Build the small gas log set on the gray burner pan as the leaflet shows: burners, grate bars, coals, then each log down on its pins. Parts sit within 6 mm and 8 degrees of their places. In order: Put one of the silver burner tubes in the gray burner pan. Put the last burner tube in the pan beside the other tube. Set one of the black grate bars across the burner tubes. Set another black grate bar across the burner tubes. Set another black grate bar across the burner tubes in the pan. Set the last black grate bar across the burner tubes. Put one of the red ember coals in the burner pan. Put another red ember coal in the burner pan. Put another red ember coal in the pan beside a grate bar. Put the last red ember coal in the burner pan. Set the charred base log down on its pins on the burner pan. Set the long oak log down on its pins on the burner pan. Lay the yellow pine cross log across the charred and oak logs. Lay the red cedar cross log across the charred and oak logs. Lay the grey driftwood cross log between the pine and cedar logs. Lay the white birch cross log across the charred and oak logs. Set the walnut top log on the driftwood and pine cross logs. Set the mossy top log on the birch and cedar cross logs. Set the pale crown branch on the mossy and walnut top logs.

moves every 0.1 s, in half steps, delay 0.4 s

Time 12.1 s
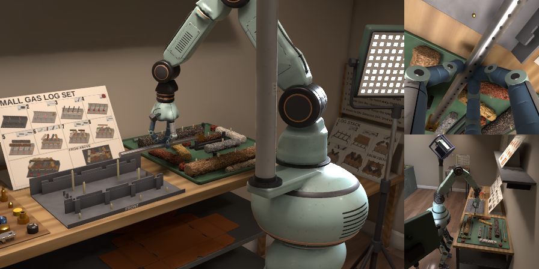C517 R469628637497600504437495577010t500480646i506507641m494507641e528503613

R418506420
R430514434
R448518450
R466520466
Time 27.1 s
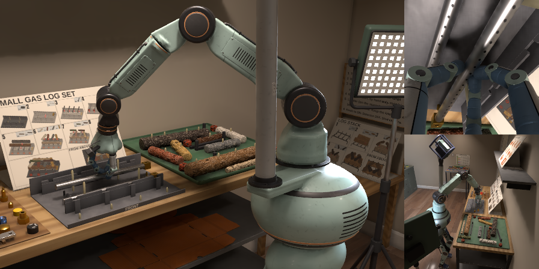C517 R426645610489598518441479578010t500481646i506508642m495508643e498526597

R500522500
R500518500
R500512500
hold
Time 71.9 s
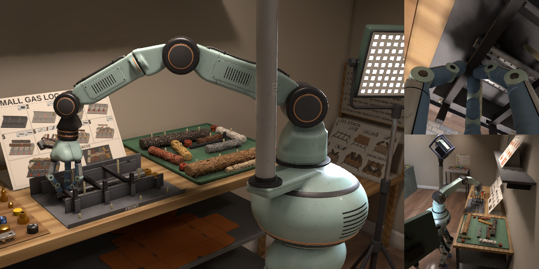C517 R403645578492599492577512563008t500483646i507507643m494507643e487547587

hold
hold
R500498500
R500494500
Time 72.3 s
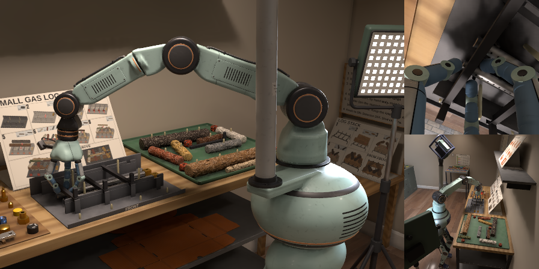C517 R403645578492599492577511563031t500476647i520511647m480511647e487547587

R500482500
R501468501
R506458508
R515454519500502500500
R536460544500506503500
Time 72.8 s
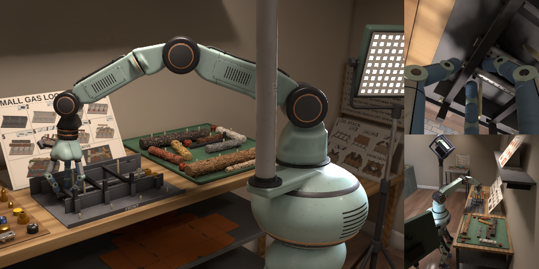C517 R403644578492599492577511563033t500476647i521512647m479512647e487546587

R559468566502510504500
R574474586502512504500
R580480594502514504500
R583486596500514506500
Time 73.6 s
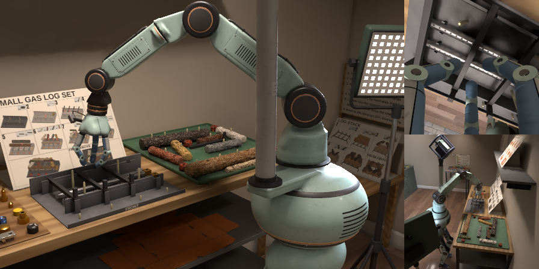C517 R421630600486599494582515555033t500476647i521512647m479512647e501523597

R581496595500512506500
R583498596500512506500
R583498596500514506500
R581500595500514506500
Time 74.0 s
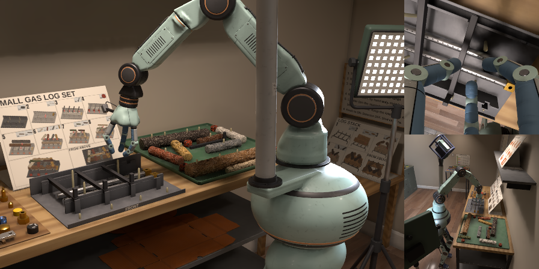C517 R437628619481598496586519548033t500476647i521512647m479512647e514511607

R583500596500512506500
R580502597500512506500
R581504595500514506500
R583504596500514506500
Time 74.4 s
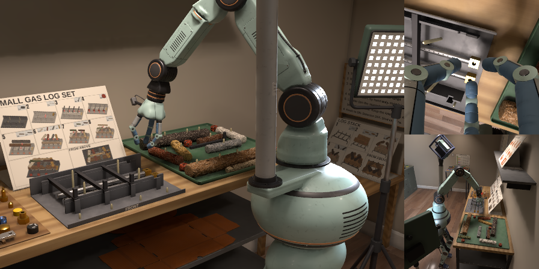C517 R457627642475597498589524538033t500476647i521512647m479512647e525505615

R581504595500512506500
R581506595500512506500
R581506598499512507500
R580508597500512508500
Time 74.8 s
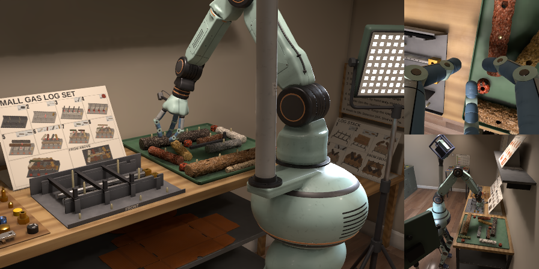C517 R475628663470595500591529529033t500476647i521512647m479512647e535503624

R581510595499514507500
R581510595500514506500
R581512595499512507500
R581514595499512507500
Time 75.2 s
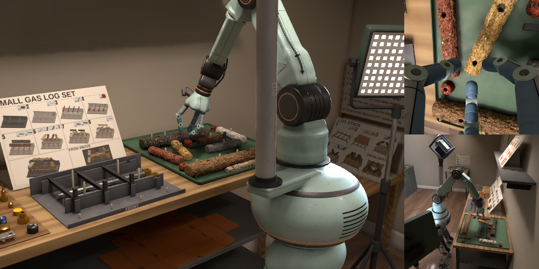C517 R492629685464593502592534520033t500476647i521512647m479512647e543504634

R578516595499512507500
R575518593499512507500
R571522586499512507500
R560526571499510507500
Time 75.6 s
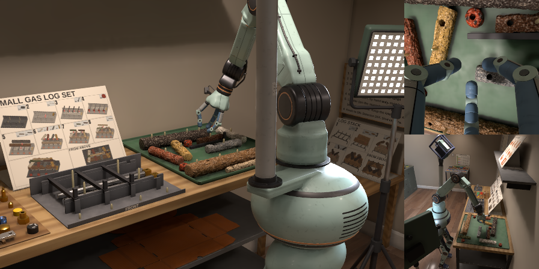C517 R508631703460592504591539512033t500476647i521512647m479512647e552509645

R548526554499506504500
R530524535500504503500
R515520519
R505512507
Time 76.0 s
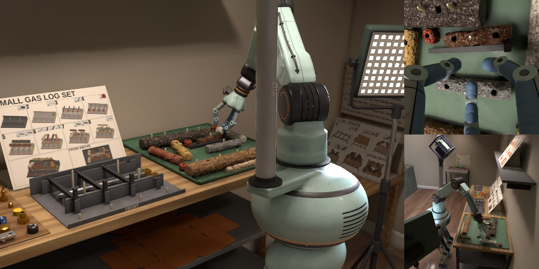C517 R526635725455589507589545503033t500476647i521512647m479512647e561518657

hold
hold
hold
R493510507500504500500t500501500i498499500m501499500
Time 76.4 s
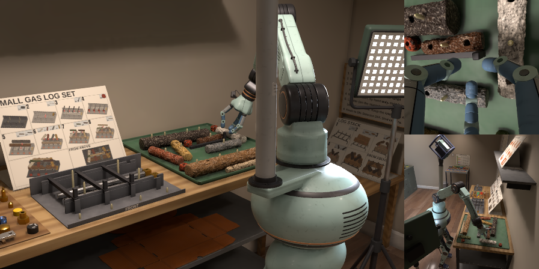C517 R532640732453588507588547501033t500476647i521512647m479512647e565525664

R485520513t500504499i494496498m506497498
R486530512500502497500t500501500i499499500m501500500
R495536506501502499500t500504499i495497498m505497498
R499532501t500500501i501501501m499500501
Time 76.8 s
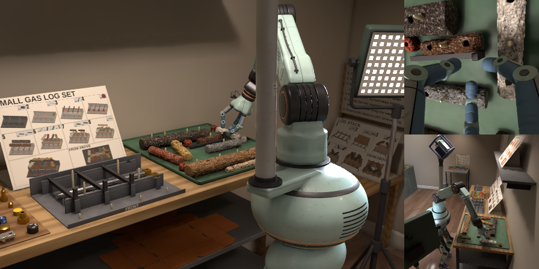C517 R532640732453588508588547500033t500476647i521512647m479512647e565526664

R500524500i501501500
R499516499m498501501
Ri504507502
hold
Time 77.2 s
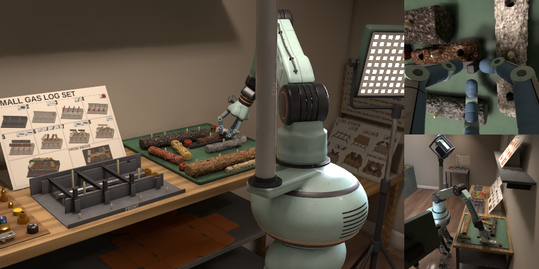C517 R530647734454588509589546499024t500479646i517508646m483510646e563530667

R500502500i501501501
Rt500500499
Rt500506500i496497500m505498500
Ri495497500
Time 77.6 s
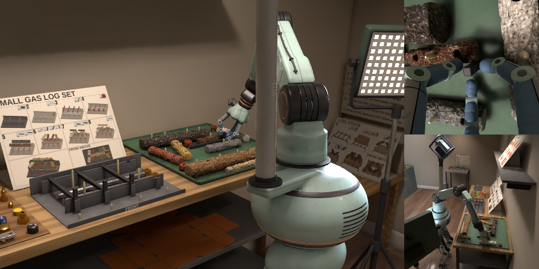C517 R530649734454588509589546499027t500478647i518510646m481511647e563532668

Ri495497500m505497500
R500504500499500499500t500508499i495497500m505497500
Rt500509499i495497500m505497500
Ri495497500m505497500
Rt500506497i497498498m502499499
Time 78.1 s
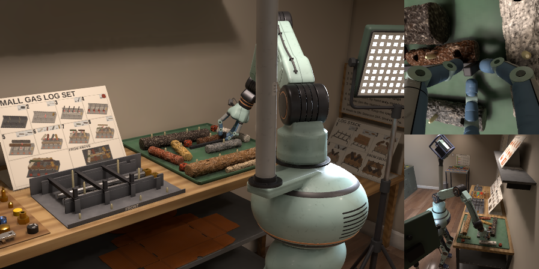C517 R530649734454588509588547499024t500479648i517510647m484510647e563532668

Rt500510495i492495495m506496496
Rt500512493i487492491m511494492
Rt500513494i486491491m512493492
R500492500t500515493i483490489m512493492
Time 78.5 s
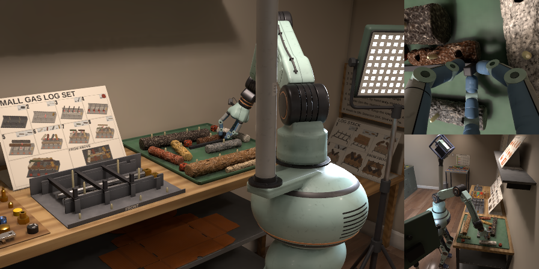C517 R529648734453588509588547499016t500481649i513508648m488507647e563532668

R500478500t500515492i482489488
R500456494
R501436482500498500500i483488489
R499428456500492500500
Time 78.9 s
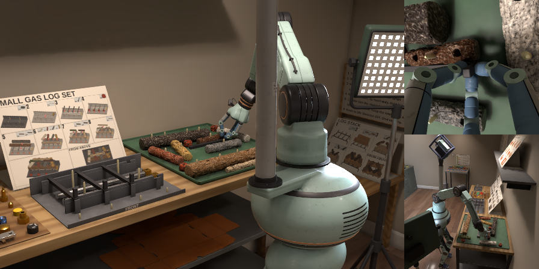C517 R530649734454588509589546499007t500485647i511507646m494503643e563532668

R498434422499486501500
R498448398499482501500i482488488
R498466383499480501500
R497488381499480501500
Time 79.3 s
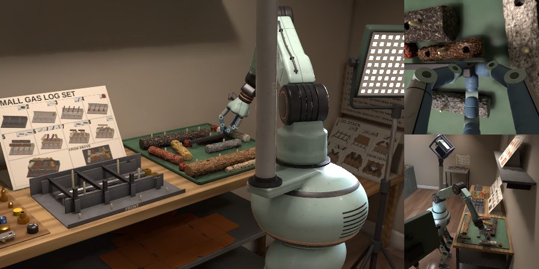C517 R530641732455589509589546499006t500486647i511507646m495503643e563526664

R497510390499482501500
R499532412496486502500
R500548446496490502500
R500550473
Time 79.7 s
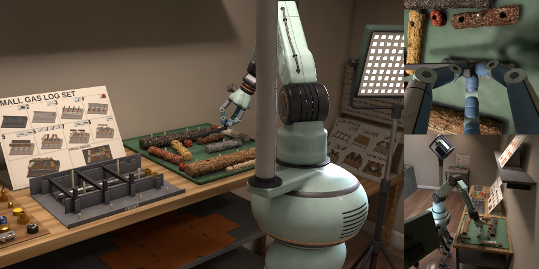C517 R529630712454589504588546510006t500486646i511507646m495503643e563511650

R501540490
R500522497t501514493i483488489m511494493
R500508500
hold
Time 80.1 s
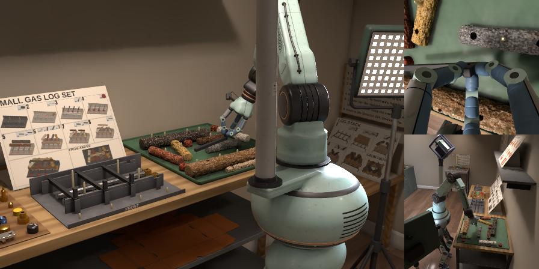C517 R529636693453588499586546519006t500486646i511507646m495504643e563508647

hold
R500504500t501514493i483487488
R500510500497500500500
R500516500
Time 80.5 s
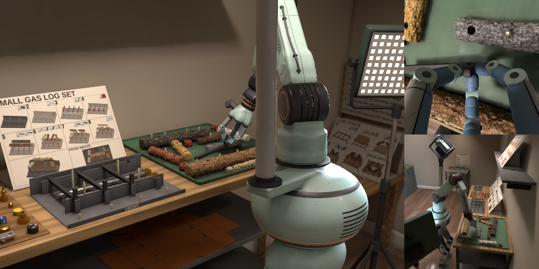C517 R528641692453588498586547519006t500486647i511507646m495504643e562511650

R500520500496500502500
R500522500
R501522499
R501518499
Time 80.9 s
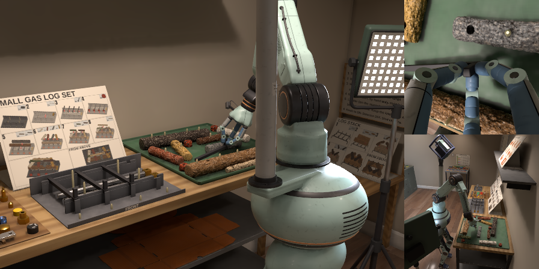C517 R528643692453588498586546519006t500486647i511507646m496504643e562512651

R501512499
R500504500t501514492
Rt501514492i482487487
Rt501514492
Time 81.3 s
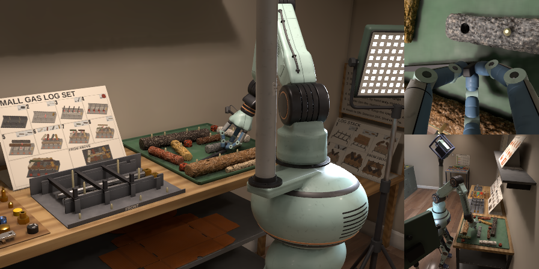C517 R528647692453588496586547518006t500486647i512507646m496503643e561515655

Rt501514493i482488488m509494493
R500500500500500500500t501510495i486491492m507496495
Rt500504498i495497497m503499498
Rt500499500i501500500m499501500
Rt500497500i503501500m497502500
Rt500495500i504502500m495502500
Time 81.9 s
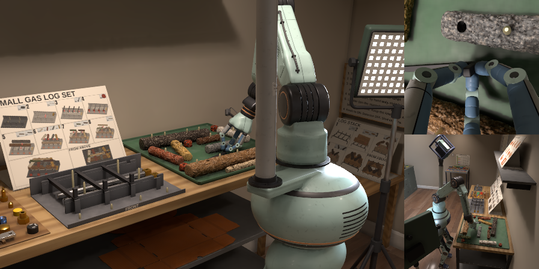C517 R528649692453588496586547518006t500486647i512506646m496503643e561516656

Rt500490499i509505499m487507502
Ri508505500m487506503
Rt500496500i505503500m489505503
Rm494503502
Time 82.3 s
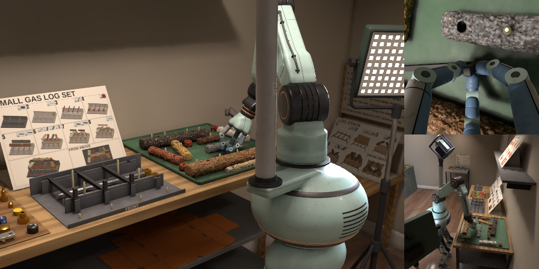C517 R528649692453588496586547519010t500484647i513508647m495504643e561516656

hold
hold
R500498500
R500494500
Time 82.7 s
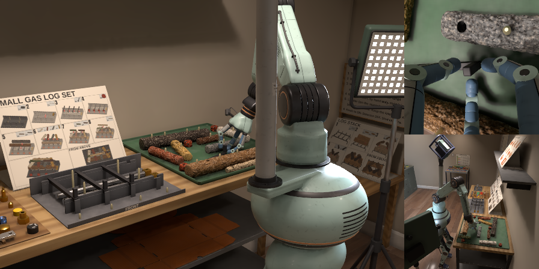C517 R528649692453588496586547518029t500475646i520512646m484510645e561516656

R500482500
R499470499501496499500
R496460496508484497500m499500500
R490454491517468494500
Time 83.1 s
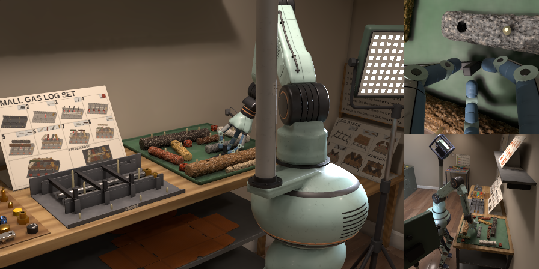C517 R528649692453588496586547518032t500476647i521512646m480512646e561516656

R484460485522452490500
R481468483525440487500
R479476481526434486500
R479484481526432486500
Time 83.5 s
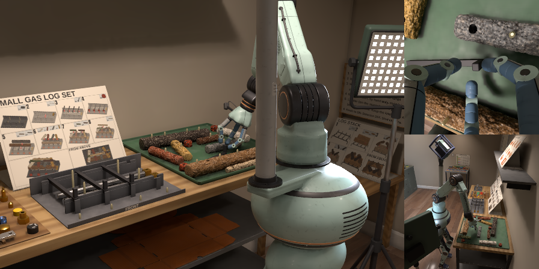C517 R528642691455589496585545528032t500476647i521512646m480512646e561512651

R479488481523430486500
R478490480522428485500
R478494480521428486500
R478498480516426488500
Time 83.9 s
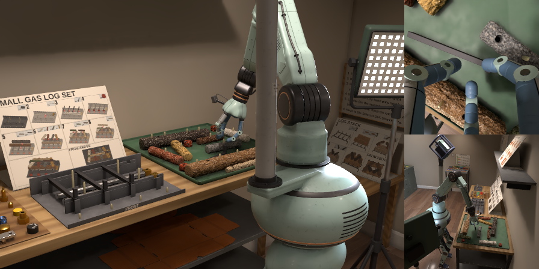C517 R524635687465594496566527570032t500476647i521512646m479512646e557505643

R478502480513426485500
R478504480512428487500
R478506480509428487500
R479510481508426485500
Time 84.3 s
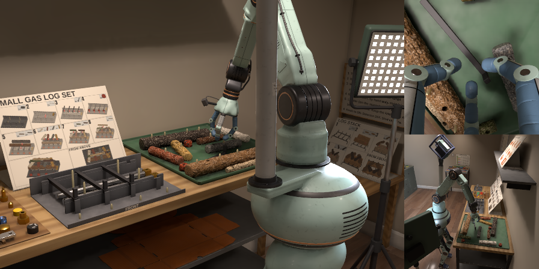C517 R520634683477597497528510596032t500476647i521512646m479512646e553503637

R479516481505428486500
R481522483501434487500
R484528485501446490500
R487530488501458493500
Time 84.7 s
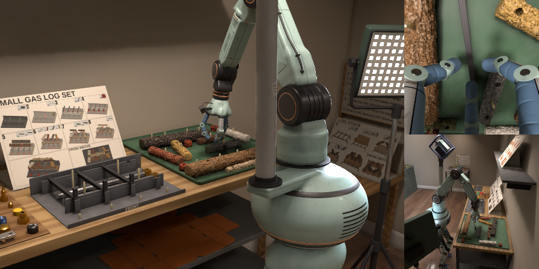C517 R515635678491600497466500594032t500476647i521512646m479512646e547503635

R493528493500474494500
R497526494500486497500
hold
R500504500
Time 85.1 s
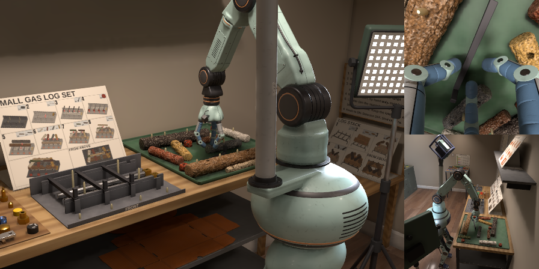C517 R512640675502600497428503569032t500476647i521512646m479512646e540507635

hold
hold
R509510514499500499500
R518520525
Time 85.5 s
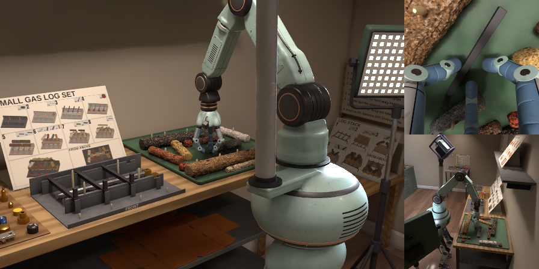C517 R511644674504600497422505562032t500476647i521512646m479512646e537510637

R515530522
R508536512
R502532504
R500524500
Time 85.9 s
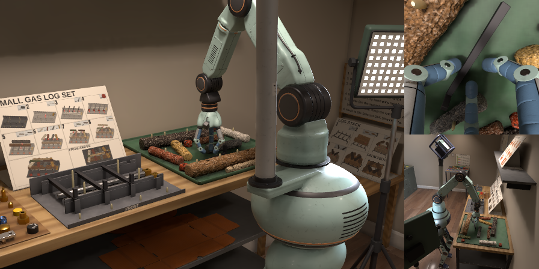C517 R511645675504600497422505562032t500476647i521512646m479512646e537510638

R500512500
R501506499i500501501m500501501
hold
hold
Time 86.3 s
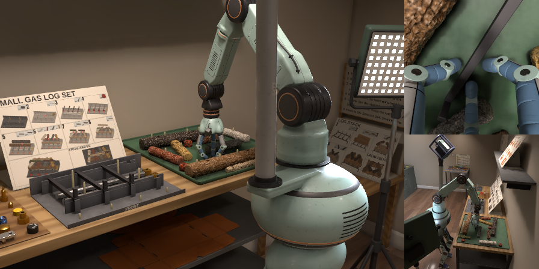C517 R514653678505600496422506562032t500476647i521512646m479512646e536515644

hold
Rm500502501
Rt500510500i493497501m507497501
Rt500512500i490495501m509495501
Rt500511500m510495501
Rt500501499i499500499m501500499
Rt500504497i497498497m503498497
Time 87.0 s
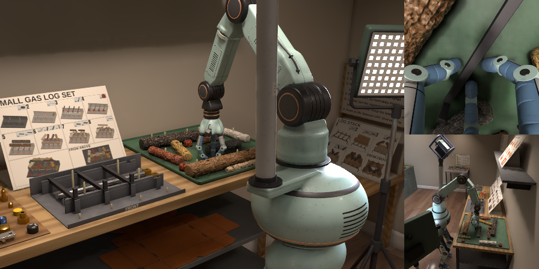C517 R514653678504600497422505562032t500476647i521511646m479511646e535516644

Rt500509494i493495494m507495494
R500500497t500511494i491493494m509493494
R500484497
R493462493500504500500t500511495i495492496m506492496
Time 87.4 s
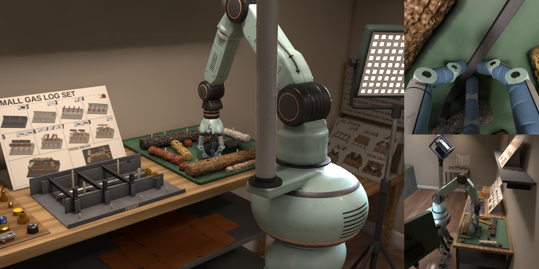C517 R514653678504600497422505562016t500484648i513508647m487508647e535516644

R479440481500518500500t500510495i494494496m506494496
R461430462500536500500
R439434439501556501500
R424450426500570503500
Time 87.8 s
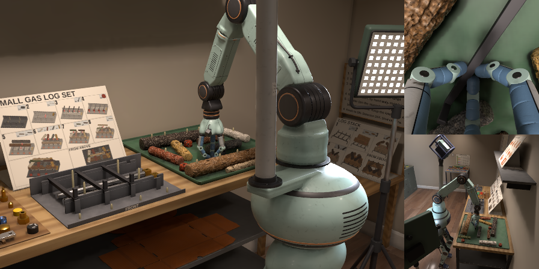C517 R514653678504600497422506562011t500485646i510508644m490508644e536515643

R417464419499576501500
R415476418499578501500t500511495i496494497m504493497
R414484416497580503500
R414490414497580503500
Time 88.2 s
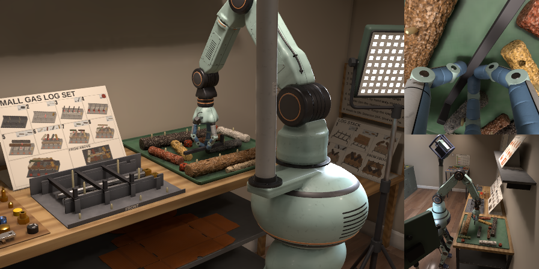C517 R505639670503600497440504580009t500485646i508508643m493508643e537507633

R415496418496578502500
R415500418496578502500
R418506420496574502500
R423510427494568503500
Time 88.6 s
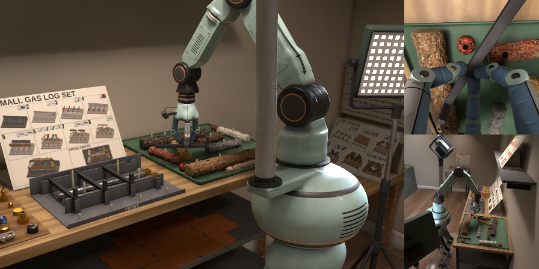C517 R487633652499600496494504600009t500485646i507508643m493508643e532504622

R439514442493556502500
R454514456496544502500
R472514472497528500500
R485512484499516501500
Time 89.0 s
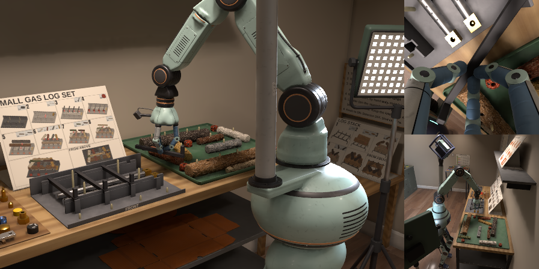C517 R468633634495600495549507587009t500485646i507508643m493508643e524506614

R494508495499506501500
hold
hold
R500498500
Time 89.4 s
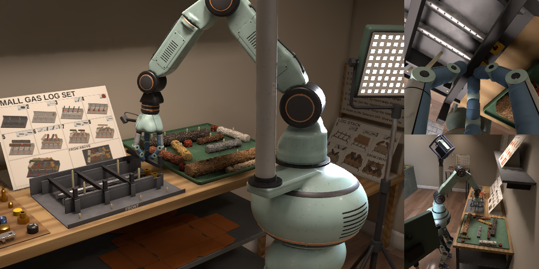C517 R458636625493600494574509567009t500485646i507508643m493508643e517509611

R499500499
R500506497501500501500
R500512497
R499520501501498501500
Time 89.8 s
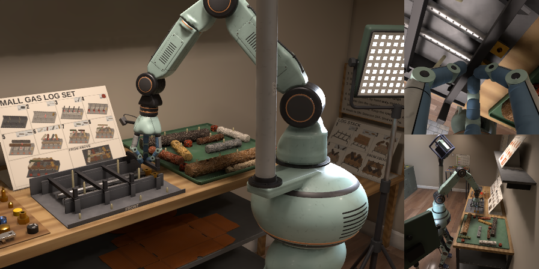C517 R457637623492600494576510564009t500485646i507508643m493508643e517510611

R496522504
R496522504
R499516501
R503512500
